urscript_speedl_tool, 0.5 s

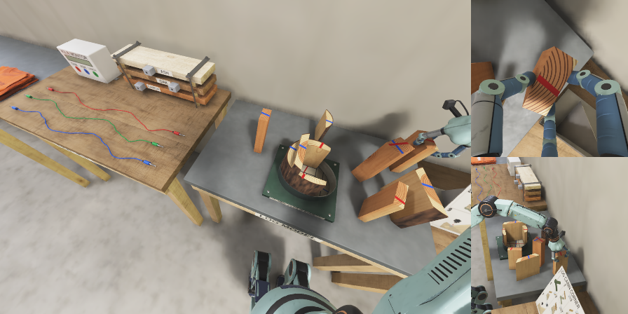R 682 463 366, 7 95 30, 98 0 -22, 49, tips 0 -31 147, 29 18 147, -29 17 147. Base. Camera 1417, 0 83 56, 100 0 0

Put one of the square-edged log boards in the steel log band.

speedl(in_tool([0.000, 0.000, 0.000, 0.00, 0.00, 0.00]), a=5)
rq_move(201)
set_thumb([0.000, 0.039, -0.015])
set_index([-0.014, -0.021, -0.008])
set_middle([0.018, -0.020, -0.007])
set_base([0.000, 0.000, 0.000])
